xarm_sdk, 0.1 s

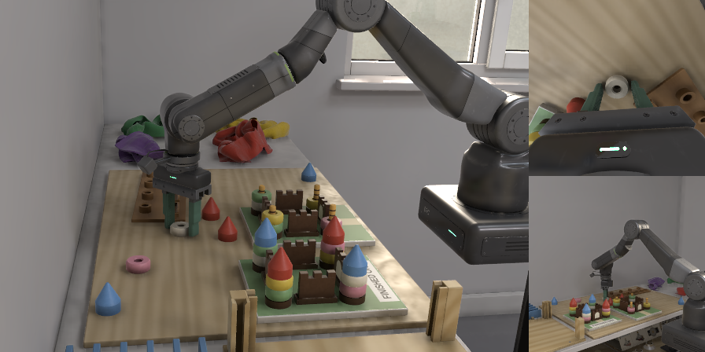R 725 5 848, 0 -1 -100, 71 -70 0, 52. Base. Camera 796 1190 1339, -18 -93 -31, -98 18 4
arm.set_servo_cartesian([725.4, 5.2, 848.4, 179.9, 0.3, 45.3])
arm.set_gripper_position(399)
base.move(0.0, 0.0, 0.0)

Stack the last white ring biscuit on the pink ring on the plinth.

arm.set_servo_cartesian([725.3, 5.0, 848.5, 179.9, 0.3, 45.3])
arm.set_gripper_position(301)
